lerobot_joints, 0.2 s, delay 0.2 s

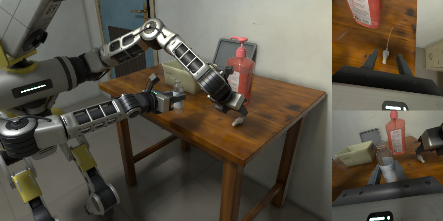R joints 81 -21 -90 63 -65 11 -35, 366 393 116, 0 99 -17, 100 1 1, 35. L joints -57 143 28 69 87 -80 -67, 531 516 68, 0 71 -71, 100 1 0, 52. Torso joints 186. Camera 935 -150 482, -67 57 -48, 67 74 -5
{"right_j1.pos": 81.4, "right_j2.pos": -21.2, "right_j3.pos": -89.8, "right_j4.pos": 62.7, "right_j5.pos": -64.6, "right_j6.pos": 11.2, "right_j7.pos": -35.0, "right_grip.pos": 32, "left_j1.pos": -56.8, "left_j2.pos": 142.8, "left_j3.pos": 27.8, "left_j4.pos": 69.3, "left_j5.pos": 86.8, "left_j6.pos": -79.6, "left_j7.pos": -67.4, "left_grip.pos": 47, "t1.pos": 185.5}

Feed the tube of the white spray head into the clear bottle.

{"right_j1.pos": 81.4, "right_j2.pos": -21.2, "right_j3.pos": -89.8, "right_j4.pos": 62.7, "right_j5.pos": -64.6, "right_j6.pos": 11.1, "right_j7.pos": -35.0, "right_grip.pos": 0, "left_j1.pos": -62.3, "left_j2.pos": 141.4, "left_j3.pos": 27.0, "left_j4.pos": 67.2, "left_j5.pos": 85.0, "left_j6.pos": -74.4, "left_j7.pos": -66.3, "left_grip.pos": 43, "t1.pos": 185.6}
